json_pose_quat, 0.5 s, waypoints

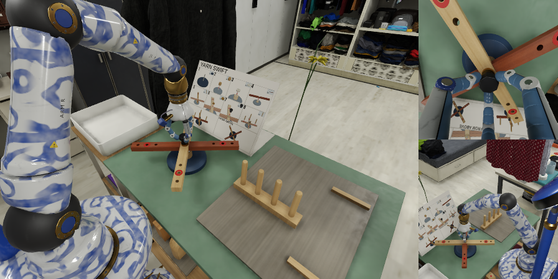R 488 136 945, 0 0 -100, 30 96 0, 29, tips 0 -22 146, 21 10 146, -20 12 146. Base. Camera 127 -372 1419, 54 56 -63, 70 -72 -4
{"arm": {"position": [0.488, 0.136, 0.945], "rotation": [0.001, -0.149, -0.989, 0.000], "gripper": 0.029, "thumb": [0.000, -0.022, 0.146], "index": [0.021, 0.010, 0.146], "middle": [-0.020, 0.012, 0.146]}, "base": [0.000, 0.000, 0.000]}

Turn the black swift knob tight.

{"arm": {"position": [0.489, 0.136, 0.944], "rotation": [0.002, -0.637, -0.771, 0.005], "gripper": 0.014, "thumb": [0.000, -0.007, 0.140], "index": [0.001, 0.003, 0.137], "middle": [-0.003, 0.002, 0.136]}}
